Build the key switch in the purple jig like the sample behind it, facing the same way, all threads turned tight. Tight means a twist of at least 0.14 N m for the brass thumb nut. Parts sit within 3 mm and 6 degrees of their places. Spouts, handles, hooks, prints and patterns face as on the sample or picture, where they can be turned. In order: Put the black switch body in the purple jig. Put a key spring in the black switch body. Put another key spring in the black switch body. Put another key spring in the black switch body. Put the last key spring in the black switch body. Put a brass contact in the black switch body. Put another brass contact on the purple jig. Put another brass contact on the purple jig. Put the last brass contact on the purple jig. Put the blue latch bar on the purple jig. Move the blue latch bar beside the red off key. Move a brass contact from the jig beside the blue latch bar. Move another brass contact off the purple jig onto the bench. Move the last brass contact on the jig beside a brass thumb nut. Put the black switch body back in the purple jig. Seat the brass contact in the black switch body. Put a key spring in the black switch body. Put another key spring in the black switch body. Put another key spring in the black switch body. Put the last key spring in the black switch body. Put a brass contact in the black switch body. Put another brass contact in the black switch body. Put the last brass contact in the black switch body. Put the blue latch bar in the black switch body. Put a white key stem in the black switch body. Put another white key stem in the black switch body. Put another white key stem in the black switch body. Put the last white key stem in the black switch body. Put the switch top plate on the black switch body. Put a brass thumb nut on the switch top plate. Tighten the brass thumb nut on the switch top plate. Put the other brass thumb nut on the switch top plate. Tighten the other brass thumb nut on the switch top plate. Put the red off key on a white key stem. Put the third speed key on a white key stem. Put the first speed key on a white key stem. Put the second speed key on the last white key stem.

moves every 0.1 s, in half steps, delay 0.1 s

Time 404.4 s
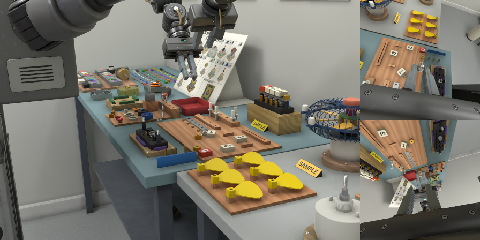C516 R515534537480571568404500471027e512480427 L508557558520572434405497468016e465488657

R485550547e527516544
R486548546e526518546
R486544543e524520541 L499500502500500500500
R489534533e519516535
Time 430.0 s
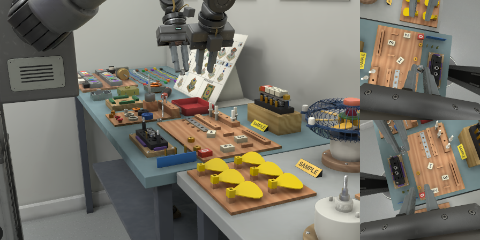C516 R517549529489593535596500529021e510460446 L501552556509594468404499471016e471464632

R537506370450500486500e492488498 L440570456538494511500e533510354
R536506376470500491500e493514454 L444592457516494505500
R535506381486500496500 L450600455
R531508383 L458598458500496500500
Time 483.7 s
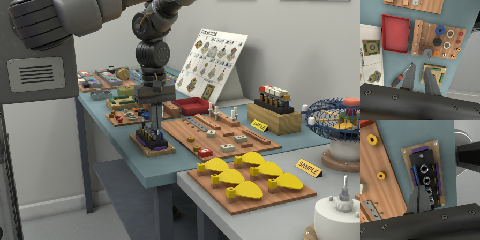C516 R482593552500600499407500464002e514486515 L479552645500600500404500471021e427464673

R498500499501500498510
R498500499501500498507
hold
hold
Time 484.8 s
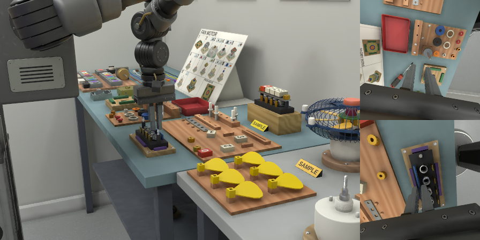C516 R482593552501600500407501463008e514485516 L480551645500600500404500471021e428464673

R502440497 L564486457500494500497
R507422493 L581494444500492500500
R513414482e490424454 L590506438500490500500
R526420462e501430430 L590528438500490500500
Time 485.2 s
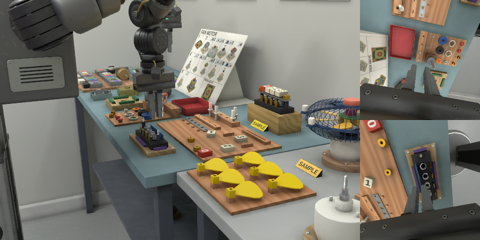C516 R482582551501600500407501464008e513477512 L491549638500600500405500467018e439462666

R540432438e508442406 L582548442499492497500
R553444417499502502500e515454383 L577566446499492497500
R562450406e513462372 L573576449500492500500
R565454401e507470366 L569582453500492500500
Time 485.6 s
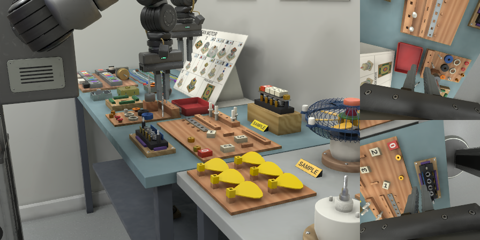C516 R490567540501600500407501464008e514464494 L508557626500600500408500462018e457467654

R566456400e499474363 L565584455501492498500
R564458399e491482365 L559582461
R565462401e485488371 L549572469499496497500
R567472398e482500376 L534556479499496497500
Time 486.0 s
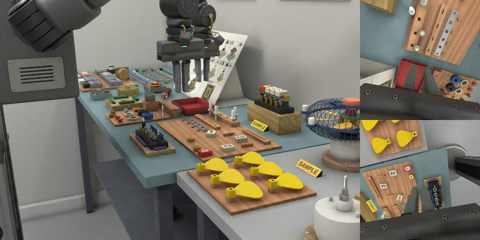C516 R503558520500600500407500464008e514459467 L521574616499600500410500457018e471478643

R568482396e478508383 L520538486
R569486395e475514391 L510520495
R569488395e472516401 L503506499500500500500
R567490398e471518412
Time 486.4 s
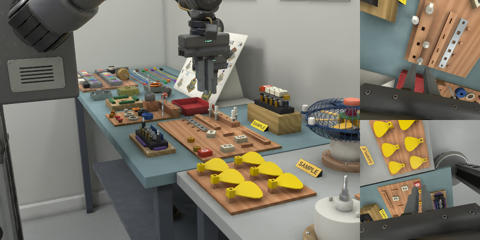C516 R516554499500600500407500464008e509460442 L526583613500600500410500455018e476485639

R562490406e474516428
R548492429e479512450
R534494453e487506471
R516498477
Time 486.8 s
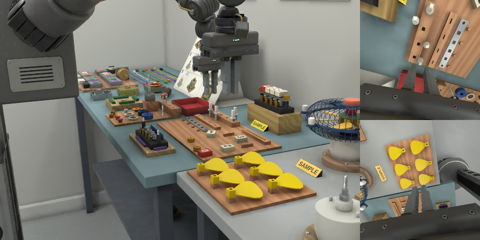C516 R528552481500600501407500464008e504464427 L526582613500600500410500455018e476485639

hold
hold
R500500500500500500500
hold
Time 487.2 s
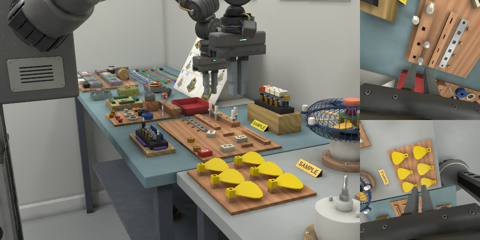C516 R530552478500600500407500464008e503464425 L526582613500600500410500455018e476485639

R500500500
L500506500
L500514500
L498526499500502500500
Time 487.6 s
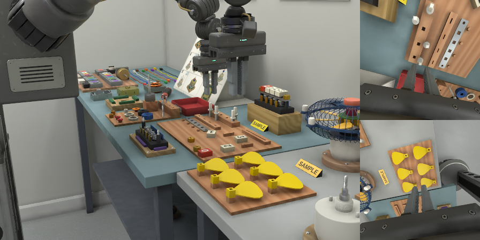C516 R530552478500600500407500464008e503464425 L526583613500600500410500455018e476485639

L498536499
L500542500
L502540501
L500532500
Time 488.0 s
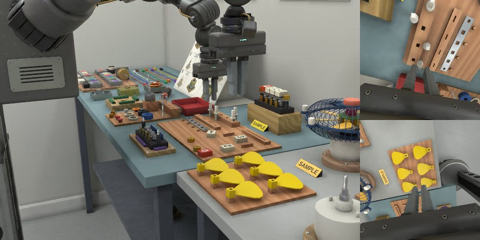C516 R530552478500600500407500464008e503464425 L526589613500600500410500456018e478490638

L499520502
L497510501
hold
hold
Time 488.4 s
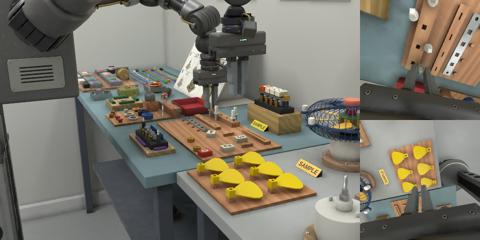C516 R530552478500600500407500464008e503464425 L526594613500600500410500456018e478493638

hold
L500500500500500500482
hold
hold
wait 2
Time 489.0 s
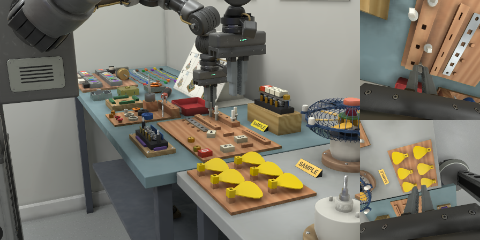C516 R530552478500600500407500464008e503464425 L526594613500600500410500456008e478493638

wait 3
L500492500
L500484500
L500462500
L496444495
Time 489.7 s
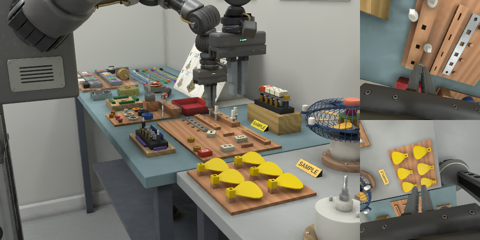C516 R530552478500600500407500464008e503464425 L526593613500600500410500456007e478492638

L483432482
L465438465500502500500
L444452442500504500500e487456499
L426472425e491462492
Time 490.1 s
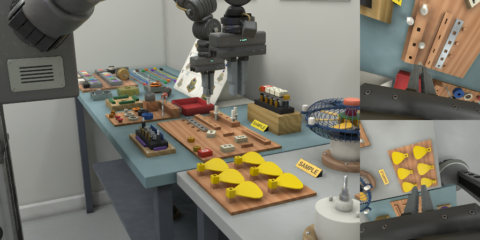C516 R530552478500600500407500464008e503464425 L523581610501600500410501457007e475484640

L415486413502504501500e499476486
L411492408e506486478
L413494409499504502500e512490470
L411496411499504502500
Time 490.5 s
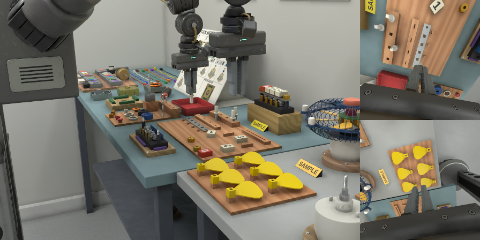C516 R530552478500600500407500464008e503464425 L507577593501600501409501459007e475478637

L411498408499504502500
R500500500 L411500408499504502500
L415504413499504502500
L421510419499504502500e524500423
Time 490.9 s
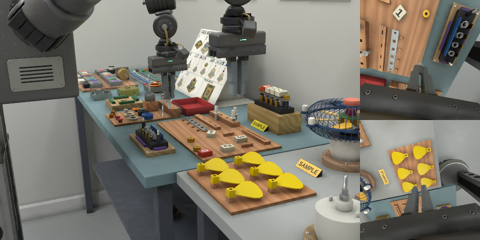C516 R530552478500600500407500464008e503464425 L489576575501600501408501461007e479477627

L435522434500504500500
L450530448
L471530471
L488524488
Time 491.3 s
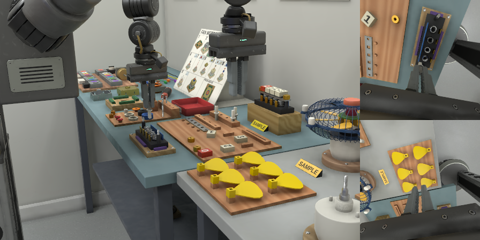C516 R530552478500600500407500464008e503464425 L476580561501600501407501464007e483479612

L498514499
L499506502
hold
L498500499
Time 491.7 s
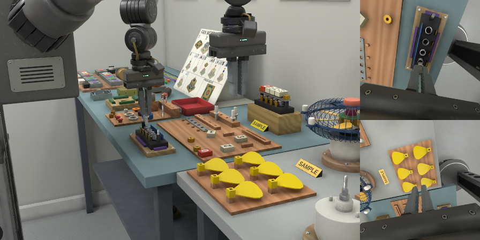C516 R531552478500600500407500464008e503464425 L474583560500600501407501464007e485482610

hold
L500502500
L500506500
L500512500499500502500
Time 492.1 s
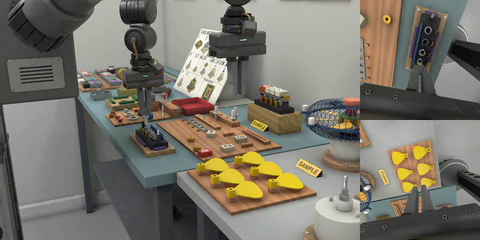C516 R530552478500600500407500464008e503464425 L474583560500600501407501464007e485482610

L500520500
L500524500
L499524502
L499522502
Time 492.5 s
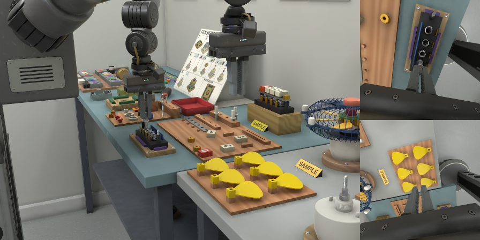C516 R530552478500600500407500464008e503464425 L474587560500600500407500464007e486485610

L500518500
L500514500
hold
hold
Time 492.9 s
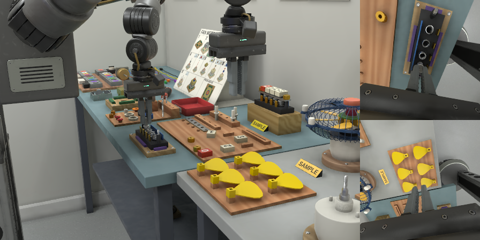C516 R530552478500600500407500464008e503464425 L474591560500600500407500464007e487489610

hold
hold
L500502500500500500510
L500502500500500500506
hold
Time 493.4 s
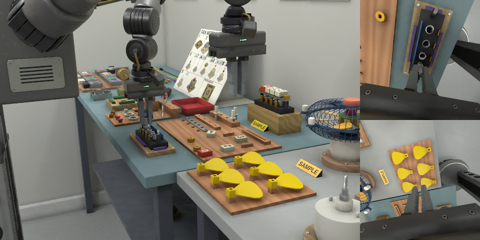C516 R530552478500600500407500464008e503464425 L474591560500600500407500464017e487489610

hold
L499498502
hold
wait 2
L500494500
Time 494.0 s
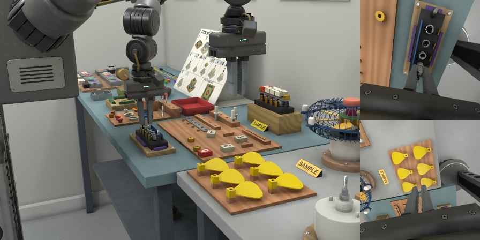C516 R530552478500600500407500464008e503464425 L474591560500600500407500464013e487489610

L500484500
L502462501
L508442502
L527434509
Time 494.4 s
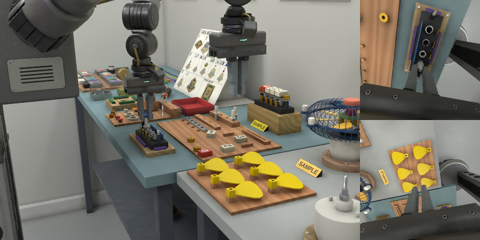C516 R531552478500600500407500464008e503464425 L474586560500600500407500464013e486486610

L551438520500500500505e475444537
L583460532e479466541
L607480540e488492539
L620500545e496508530
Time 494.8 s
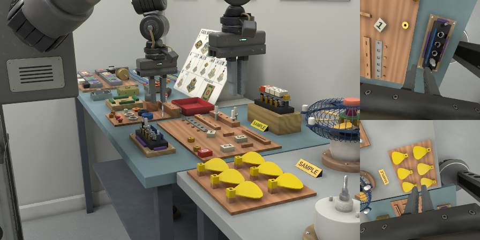C516 R530552478500600500407500464008e503464425 L487576564500600500407500464018e482476617

L622508546e501514514
L623514547e506518501
L622514546e511522490
L622514546e514524478
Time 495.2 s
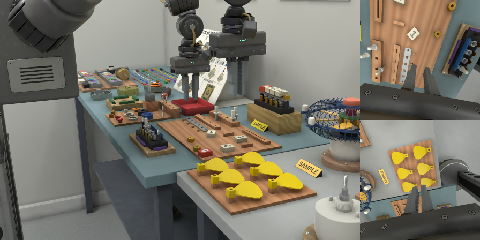C516 R530552478500600500407500464008e503465425 L511577574499600500407499464018e482479620

L618516544e516528465
L610518539
L599520534
L572518525
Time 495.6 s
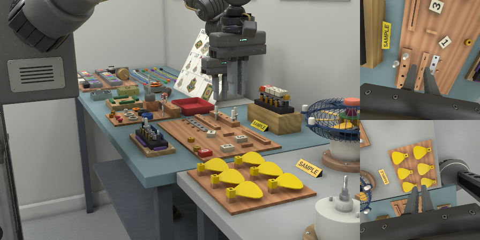C516 R530552478500600500407500464008e503464425 L534580582499600500407499464018e485484614

L544514515
L519508507
hold
hold
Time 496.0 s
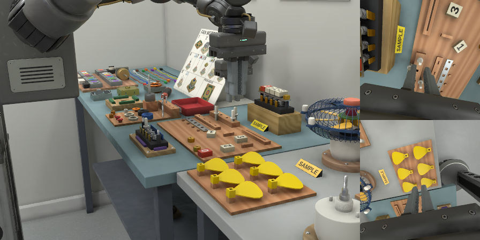C516 R531552478500600500407500464008e503464425 L542582585499600500407500464018e487490607

hold
hold
hold
L500508500
L500520500
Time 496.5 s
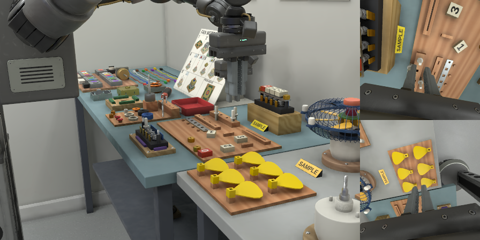C516 R530552478500600500407500464008e503465425 L542582585500600500407500464018e487490607

L498534499
L500540500
L500540500e505538508
L500538500
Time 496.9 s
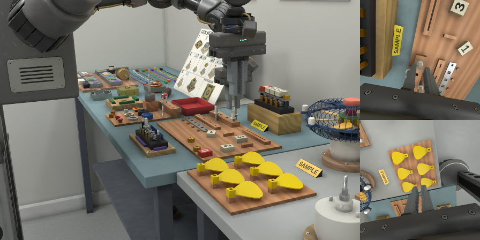C516 R530552478500600500407500464008e503465425 L542589585500600500407500464018e488494607

L500526500
L500514500
hold
hold
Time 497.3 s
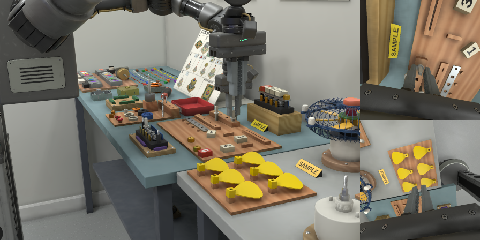C516 R530552478500600500407500464008e503465425 L542594585500600500407500464018e489499607

L499500502498500499482
hold
hold
hold
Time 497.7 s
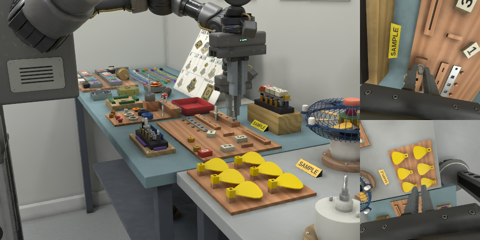C516 R530552478500600500407500464008e503465425 L542594585500600500407500464009e489499608

hold
hold
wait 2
L500494500
L500486500
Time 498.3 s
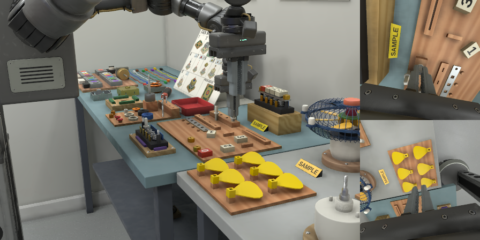C516 R530552478500600500407500464008e503465425 L542594585500600499407500464007e489499608

L498464499
L495444497
L482434487
L465436474
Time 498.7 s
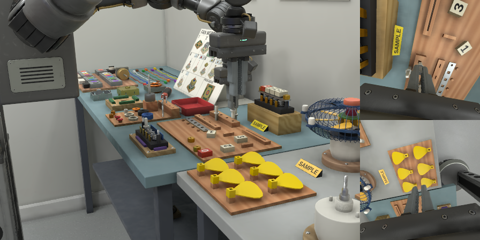C516 R531552478500600500407500464008e503465425 L542586585500600499407500464007e488495609

L440454456
L419470441
L406488431
L404496427
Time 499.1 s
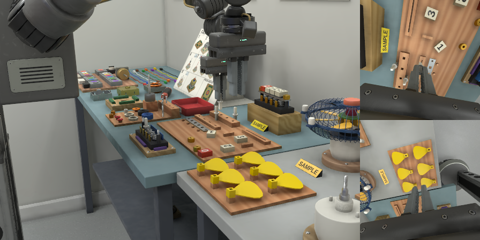C516 R530552478500600500407500464008e503465425 L529577575501600500407501464007e485485613

L402502426
L402502426
L402504426
L401504428
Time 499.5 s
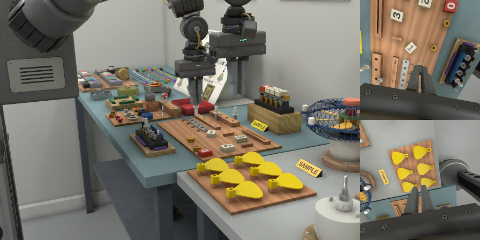C516 R530552478500600500407500464008e503465425 L509578560501600500407501464007e485484613

L403508429
L406510431e508506444
L418516438e508508441
L432520449
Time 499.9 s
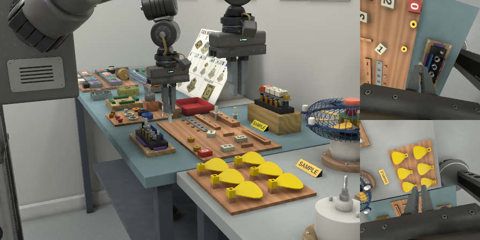C516 R530552478500600500407500464008e503464425 L490579546501600500407501464007e486485604

L454522467
L475518483
L491510495
hold
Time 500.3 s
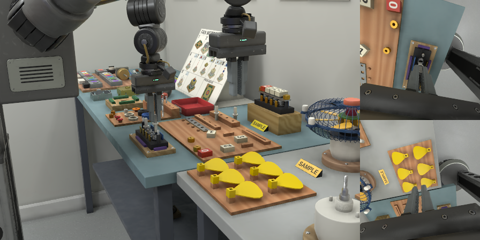C516 R530552478500600500407500464008e503464425 L482583540500600500407500464007e488488596

hold
hold
L500504500
L499510502
L499516502
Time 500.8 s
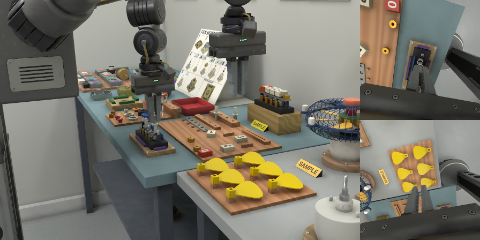C516 R530552478500600500407500464008e503464425 L482584540500600499407500464007e488488595

L500520500
L500524500
L500524500
L500520500
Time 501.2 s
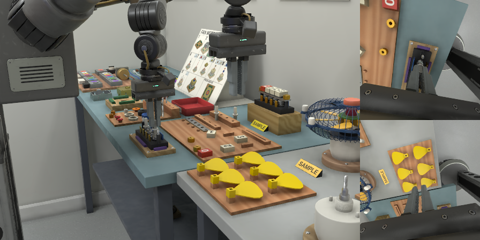C516 R530552478500600500407500464008e503464425 L482587540500600499407500464007e488492595

L500516500
hold
hold
hold
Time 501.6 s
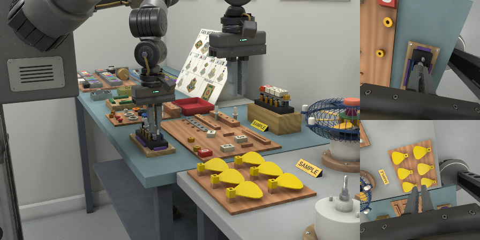C516 R530552478500600500407500464008e503464425 L482591540500600499407500464007e489494595

L500500500500500500510
L500500500500500500506
hold
hold
hold
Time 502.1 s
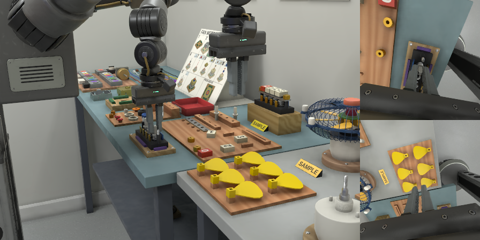C516 R530552478500600500407500464008e503464425 L482591540500600499407500464013e489494594

hold
L499496502
L499486502
L500464500
L502446504
L515436518500498500500
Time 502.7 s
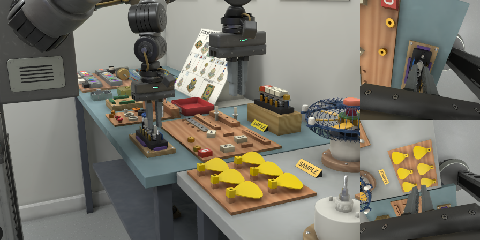C516 R531552478500600500407500464008e503464425 L482586540500600499407500464013e488492595

L528440536500494500505
L547456561500490500500
L563474581500488500500
L574494594502488501500
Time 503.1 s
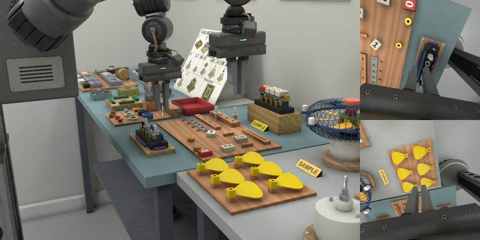C516 R530552478500600500407500464008e503464425 L489576549501600500409500459018e486483603

L575502595500486500500
L574510597500486500500e484502568
L575510595500486500500
L575512595501486498500
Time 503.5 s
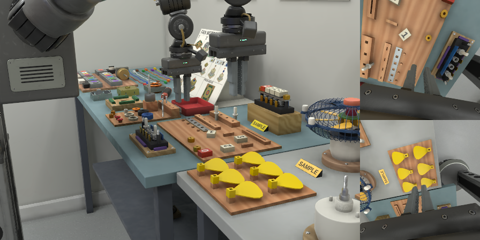C516 R530552478500600500407500464008e503464425 L504576568500600500413500451018e483483619

L574512594501486498500
L574512594500488500500
L573512591500488500500
L566516585501488498500
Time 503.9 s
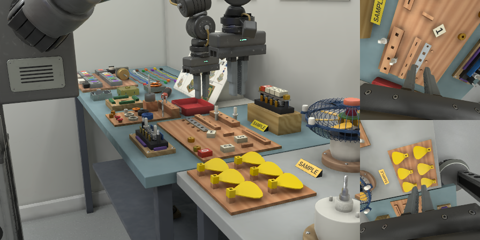C516 R530552478500600500407500464008e503464425 L519579587500600499418499443018e481485629

L557516575501488498500
L540514553501492498500
L525512532
L512506512
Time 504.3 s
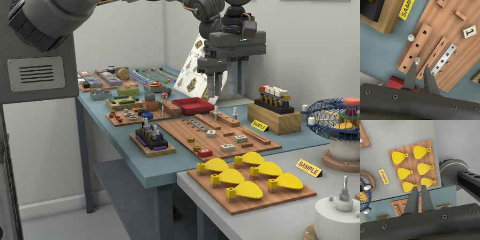C516 R531552478500600500407500464008e503464425 L529582601500600500422500438018e481489631

hold
L500498500500498500500
hold
L500500500
